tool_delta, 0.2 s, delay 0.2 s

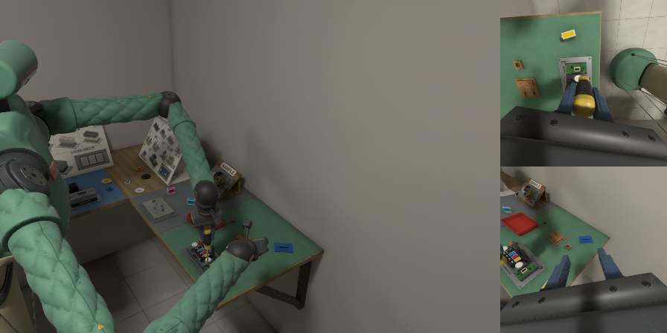R 67 919 1075, 31 47 82, 92 -35 -15, 52. L -125 982 1171, 0 100 1, -94 0 -34, 29. Base. Camera 1177, 2 49 87, 100 -4 0

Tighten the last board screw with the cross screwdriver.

R500500500 L500501503500501535471 B500500500
